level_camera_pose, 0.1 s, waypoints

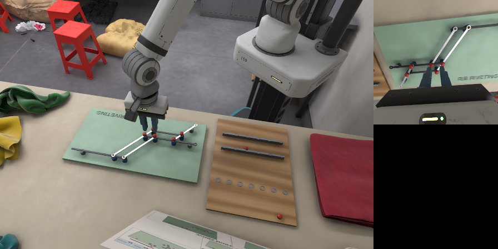R -99 574 456, 0 100 -1, -98 0 19, 20. Base. Camera 650, 2 77 63, 100 -2 0
R475643364500600499402500519020 B500500500

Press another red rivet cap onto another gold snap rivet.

R487642363500600500402500519020 B499500500
